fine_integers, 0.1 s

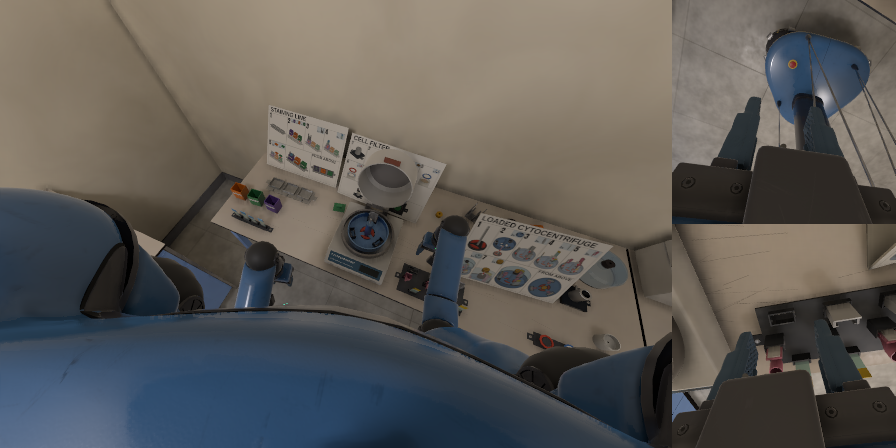R 463 -270 136, 0 1 -100, -19 -98 -1, 56. L 236 223 221, 0 0 -100, 6 -100 0, 44. Base. Camera 93 13 955, 46 10 -88, 20 -98 0
46288,-26959,13603,-31210,3071,80,5642,23578,22303,22098,31390,944,-64,4388,0,0,0

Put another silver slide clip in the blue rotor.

43308,-31508,12133,-31274,3085,106,5642,23583,22317,22092,31396,943,-63,4388,0,9,1
